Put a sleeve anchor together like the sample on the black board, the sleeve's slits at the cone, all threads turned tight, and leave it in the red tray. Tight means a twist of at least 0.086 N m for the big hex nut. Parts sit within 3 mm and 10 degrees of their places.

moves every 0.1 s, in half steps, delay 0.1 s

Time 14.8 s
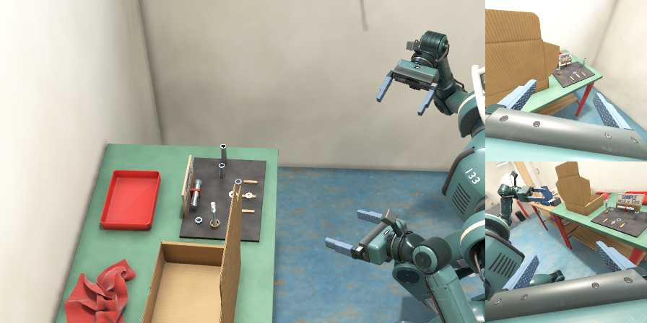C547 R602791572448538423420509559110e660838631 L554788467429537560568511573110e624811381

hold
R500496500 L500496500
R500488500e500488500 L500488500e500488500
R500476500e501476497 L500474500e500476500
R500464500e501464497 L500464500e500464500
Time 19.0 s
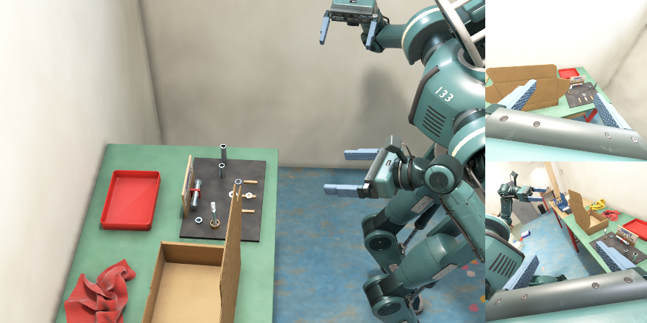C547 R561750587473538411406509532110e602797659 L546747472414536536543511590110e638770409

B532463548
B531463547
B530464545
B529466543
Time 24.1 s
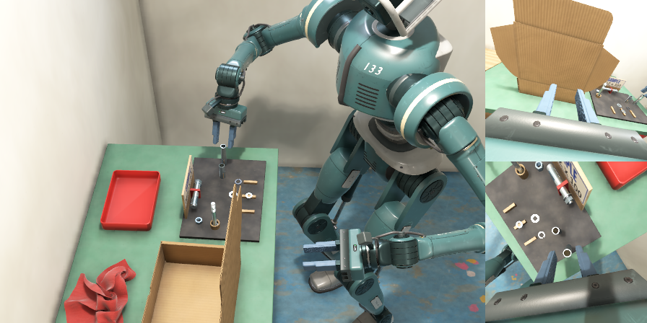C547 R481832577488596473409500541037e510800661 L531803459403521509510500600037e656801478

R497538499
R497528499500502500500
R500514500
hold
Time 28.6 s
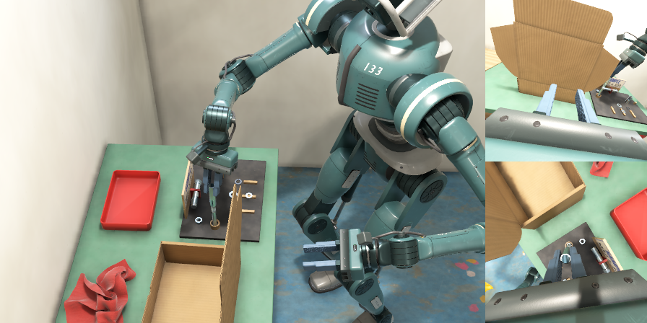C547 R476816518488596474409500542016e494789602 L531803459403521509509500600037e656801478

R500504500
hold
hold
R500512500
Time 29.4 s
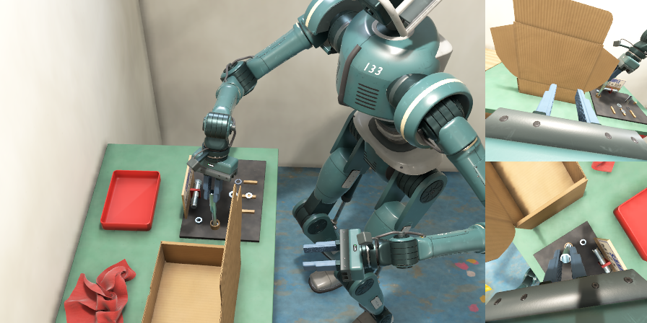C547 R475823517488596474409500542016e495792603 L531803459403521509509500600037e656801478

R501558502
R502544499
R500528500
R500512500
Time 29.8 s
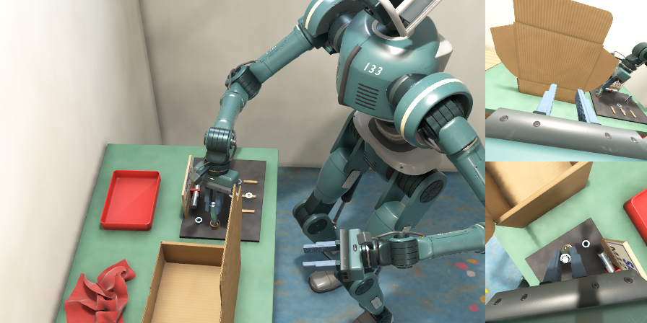C547 R475835518488596474409500542016e498797604 L531803459403521509510500600037e656801478

hold
R500500500
hold
R500500500500500500524
L496502508499504496500
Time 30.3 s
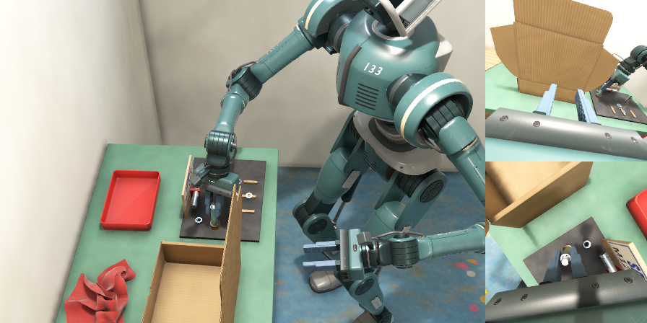C547 R475837517488596474409500542016e498797604 L531803459403521509510500600037e656801478

L491506518498508494500
L483512536497514491500
L476518553497522484500
L470520566495526480500
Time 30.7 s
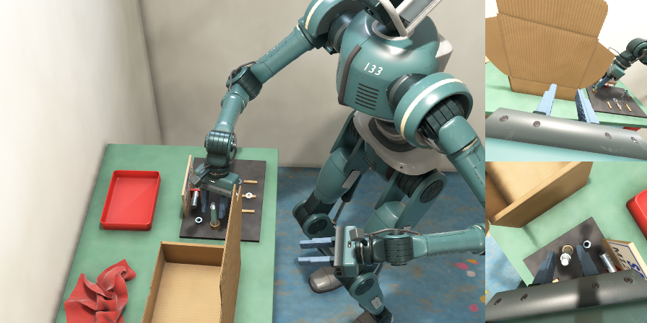C547 R475837518488596474409500542040e498797604 L529805465405526517518501598037e654799474

R500498500 L466524573492528477500
R500488500 L464528578490528476500
R500476500 L463532581489526474500
R500464500 L462534585488522472500e412528480
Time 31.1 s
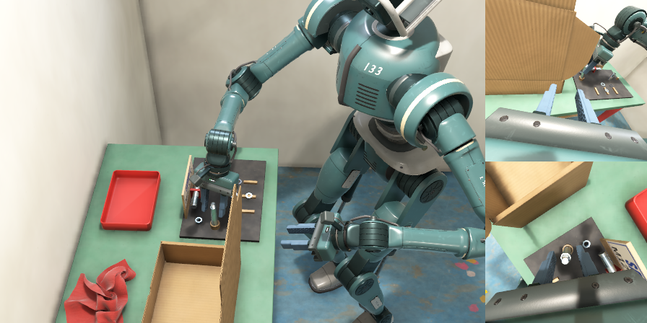C547 R475835518488596474409500542040e498797604 L521811481416543533538502593037e644793462

R499458504 L459536588486520473500
R498460518498498501500 L456536592484516474500
R495464535494494502500 L454536592484512472500
R493464558490490501500 L454536592486506471500
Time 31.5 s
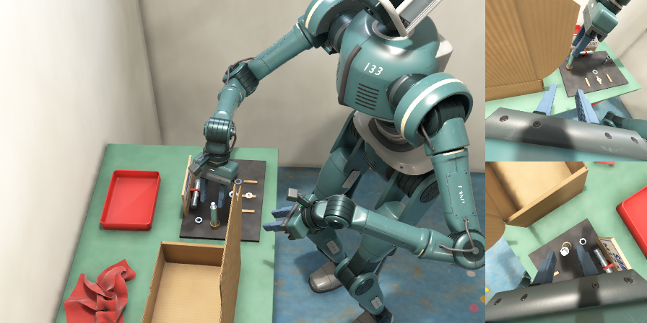C547 R475827520487595472409500541040e496794606 L512819500432562538550503586037e624801460

R490464575485488501500 L455538590486500471500
R487462585483486500500 L456538587484494472500
R489462591483484500500e507502606 L456538587484490472500
R488462593484484501500 L456540585486486471500
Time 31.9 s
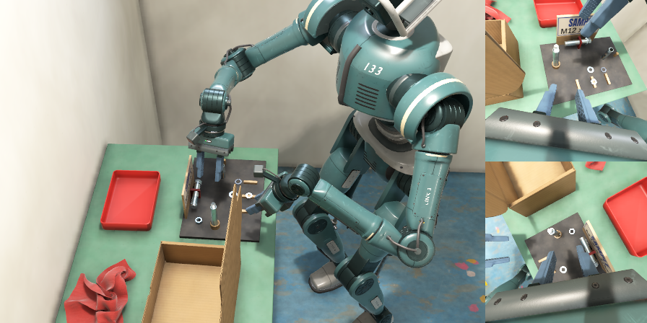C547 R473818537490591461405503532040e494795624 L502826519446579529550502587037e597810468

R488464593482484502500 L457540583488482472500e396512585
R489466595482484502500 L461540577490478472500
R489466595484484501500 L464538574493476475500e418492575
R489466595484484501500 L466538567495480480500e432482555
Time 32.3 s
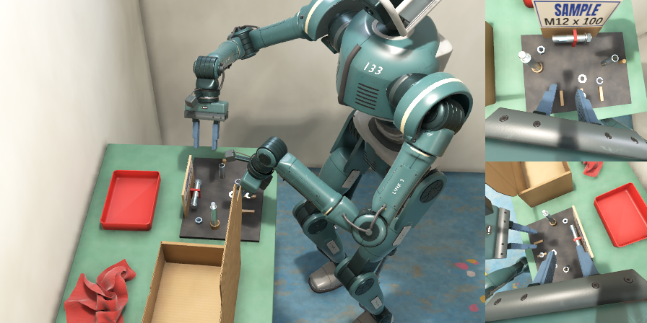C547 R470810557493585448402504520040e498793648 L493835537462591515537501593037e574812486

R488466593484484501500 L470538559496486489500e447480542
R489466595481484500500 L480532539e469484521
R489466595481482500500 L488524521500498500500e487490506
R489468595484482501500 L494512508
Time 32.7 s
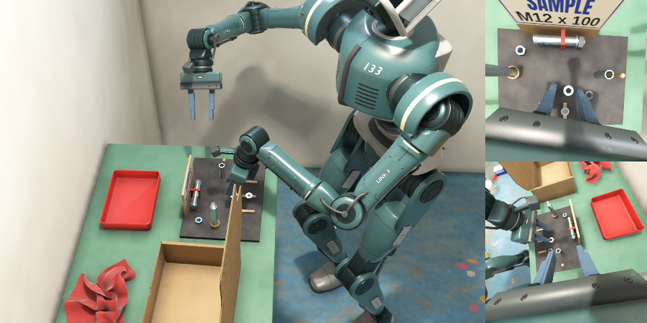C547 R467803578499577436400505507040e507785669 L487842547467594509529501596037e562808495

R489468595484484501500e550452565 L499506504502500499500
R490470588484486501500e542458549
R492474575485486501500
R494482555490490501500
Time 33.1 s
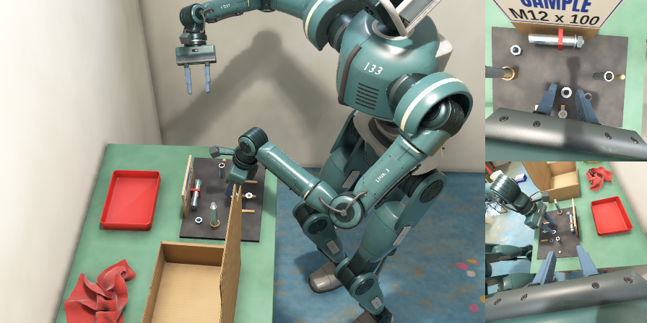C547 R465796598506569428400503495040e517775684 L487844548467594510528500596037e562808495

R497490535494494500500 L499500498
R499494515
hold
R500500500500500500500
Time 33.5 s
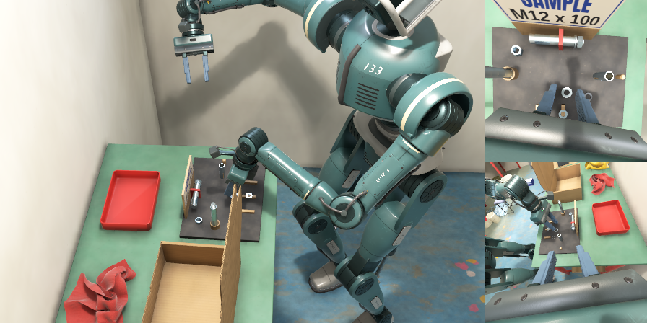C547 R464794604508566425400503491040e521772687 L487844548467594510528500596037e562808495

hold
hold
L501508504
L502518506
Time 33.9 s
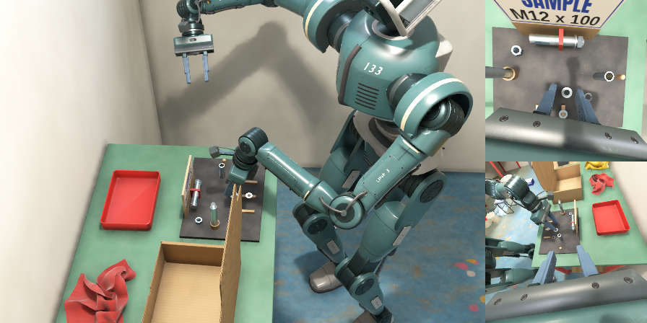C547 R464794604508566425400503491040e521772687 L487844548467594510528500596037e562808495

L503526508
L502530506
L501528504
L500520500
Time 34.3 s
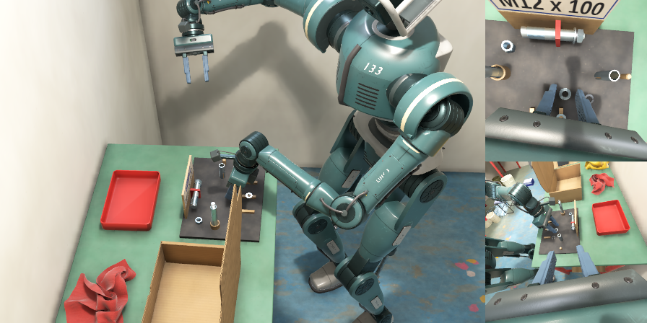C547 R464794604508566425400503491040e521772687 L487849549468594510528500596037e563809496

L500510500
hold
hold
L502504499500500500463
hold
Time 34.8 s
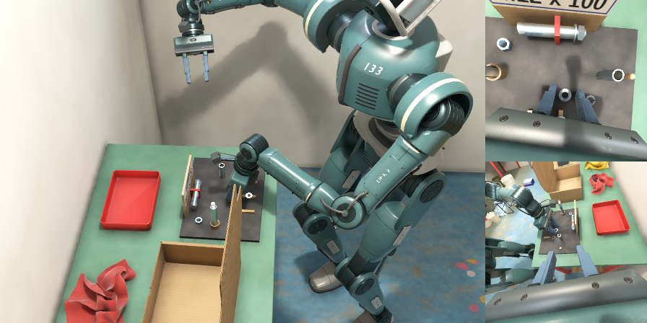C547 R464794604508566425400503491040e521772687 L487851549467594510529500596037e563810497

hold
hold
L501504504
hold
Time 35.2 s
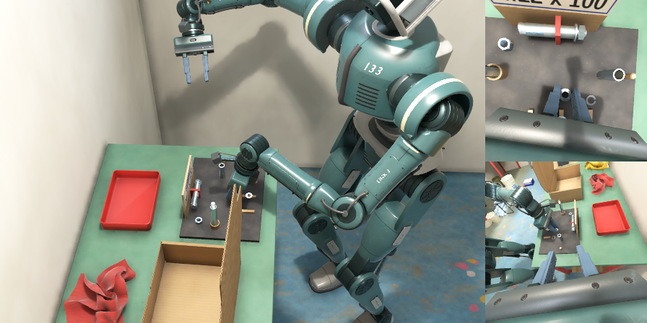C547 R464794604508566425400503491040e521772687 L487851549467594509529501596022e564810496

L500498500
L500488500
L498466494500496500500
L497440484500492500500
L493426467500486500500
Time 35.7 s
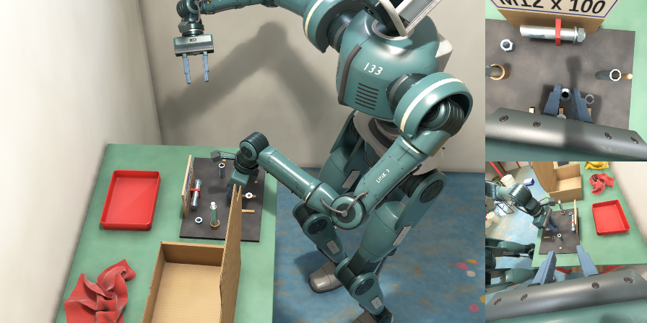C547 R464794604508566425400503491040e521772687 L487848549467594509528500596022e563809496

L490422448500480500500e481462462
L488424434500478500500e482458455
L484430423500478500500
L481444422500478500500
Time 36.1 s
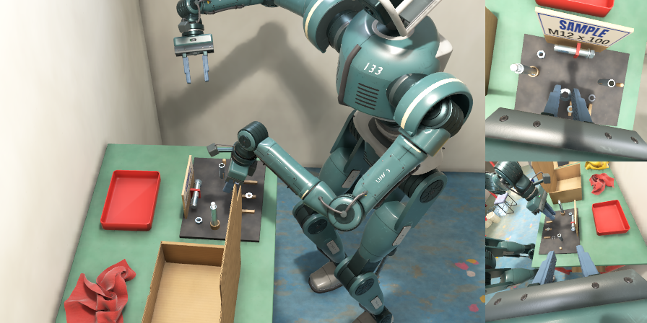C547 R464794604508566425400503491040e521772687 L485831539466594505515500599022e560802489

L481454426500480500500e495462461
L483468440500484500500e494462464
L486484460498490501500e495476479
L489496481
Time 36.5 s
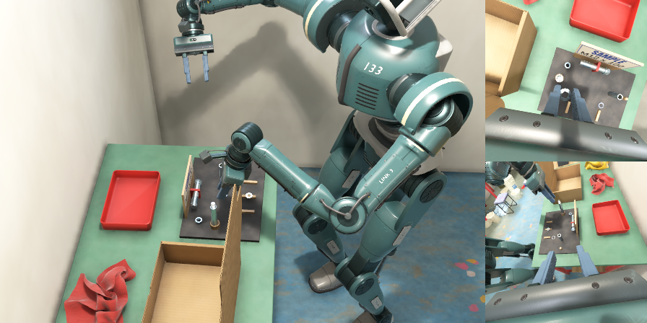C547 R464794604508566425400503491040e521772687 L482821523465594500500500600022e559795481

R500500500 L493498492500498500500
hold
hold
hold
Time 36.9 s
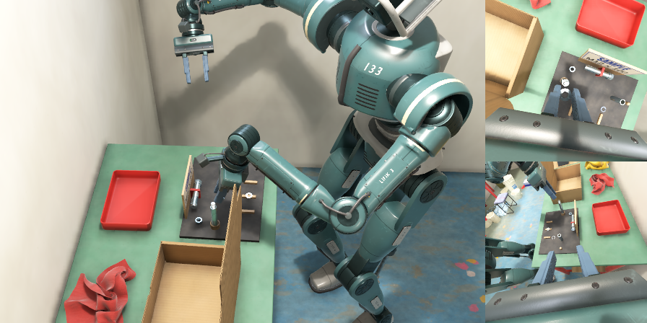C547 R464794604508566425400503491040e521772687 L480821520465594499498500600022e558794480

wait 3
L491506499
L482512498
L477516500
L477520500
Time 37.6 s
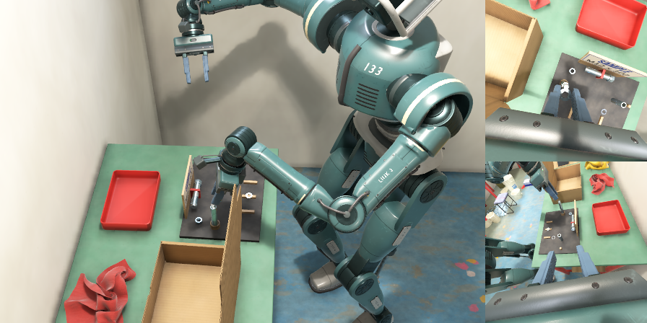C547 R464794604508566425400503491040e521772687 L478822520466594499498500600022e557794481

L485524501
L496524499
L500522500
L501520497
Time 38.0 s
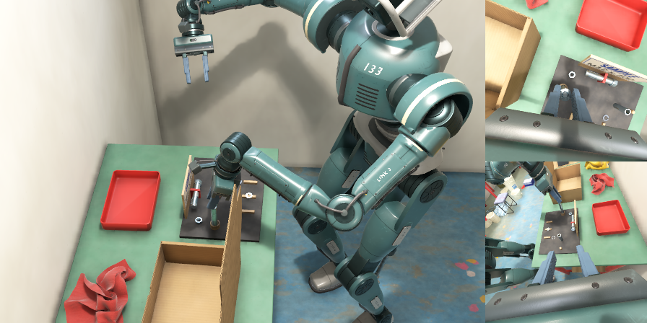C547 R464794604508566425400503491040e521773687 L475827520465594499498500600022e557794483

hold
L500504500
hold
hold
L500500500500500500511
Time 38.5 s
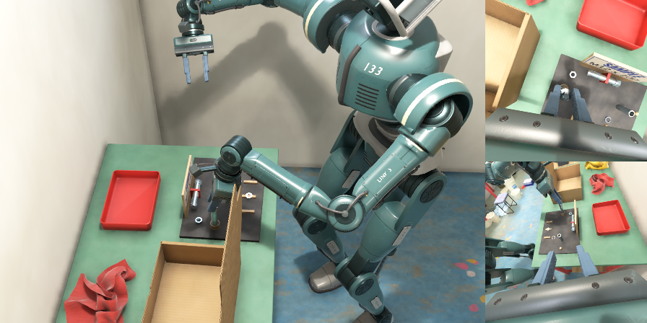C547 R464794604508566425400503491040e521772687 L475829520465594499498500600022e557795483

hold
hold
hold
L501494502
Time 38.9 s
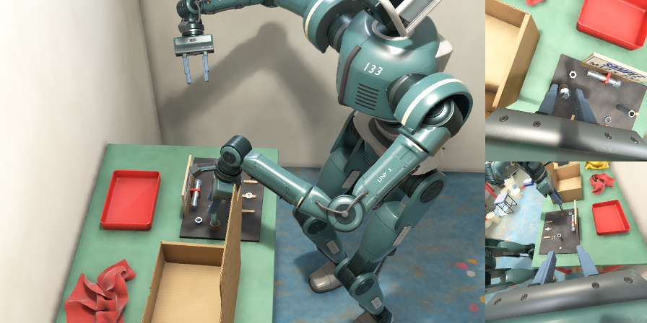C547 R464794604508566425400503491040e521772687 L475829520465594499498500600033e557795483

L501482504
L505474515
L511474530500504500500
L518484551500510500500
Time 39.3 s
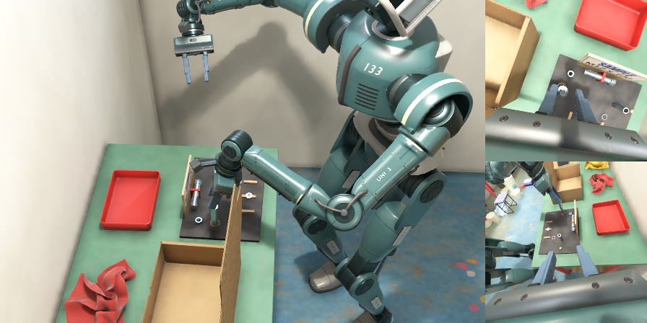C547 R464794604508566425400503491040e521772687 L476826522465594499498500600033e557794483

L524498568499512498500
L530512581499514498500
L533526590500518500500
L534538592500520500500
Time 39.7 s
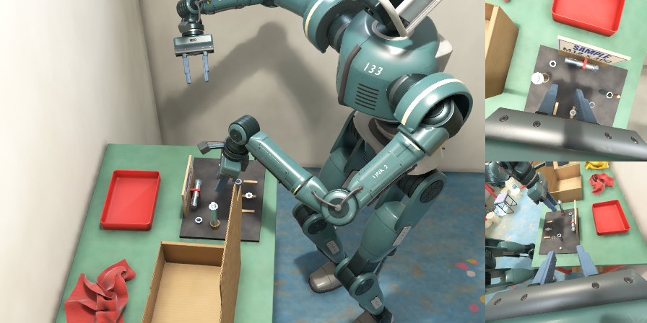C547 R464794604508566425400503491040e521772687 L481826538466594502508501600033e555795487

L533546590500518500500
L531552582502516499500
L526556569502516499500e509528537
L519550548500512500500e511524530
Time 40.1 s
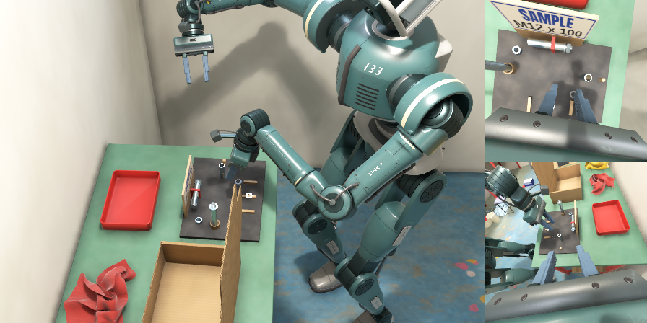C547 R464794604508566425400503491040e521772687 L488836556466594507521500598033e555801495

L511536526
L503522509
L501510502
hold
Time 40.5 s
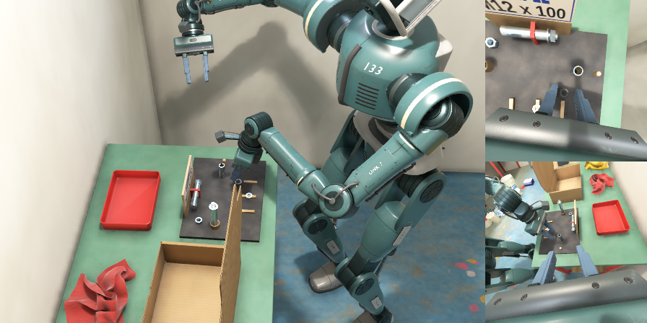C547 R464794604508566425400503491040e521772687 L490843561467594508525500597033e556804499

hold
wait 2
L502510499
L502520499
L504528499
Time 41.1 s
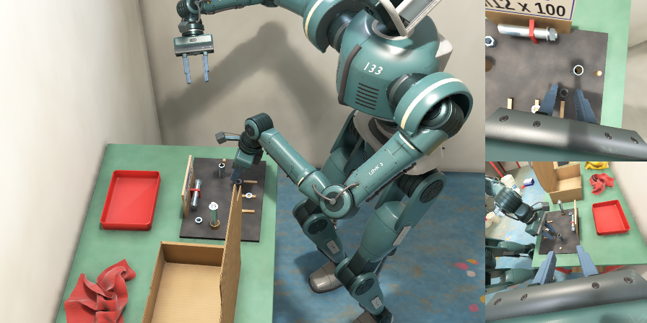C547 R464794604508566425400503491040e521772687 L491844561467594508525500597033e557805499

L504530499
L501528497
L499520498
L500510500
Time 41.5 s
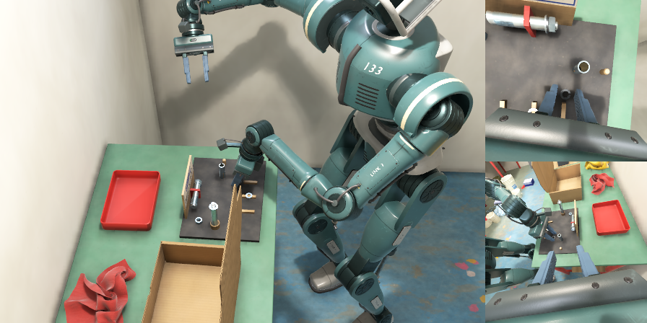C547 R464794604508566425400503491040e521772687 L491850561467594508525500597033e559807499

hold
hold
L501502502499500498467
hold
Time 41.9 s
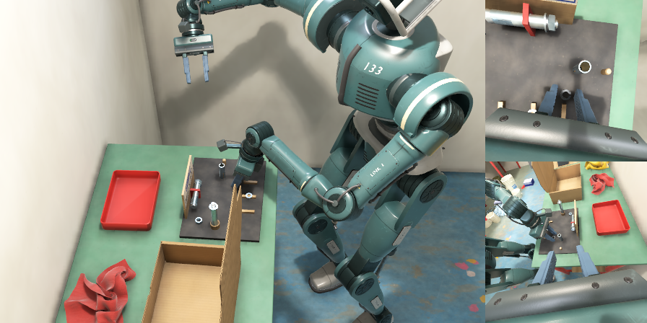C547 R464794604508566425400503491040e521772687 L491851561467594508525500597032e559807499

L501502502502500499500
hold
hold
hold
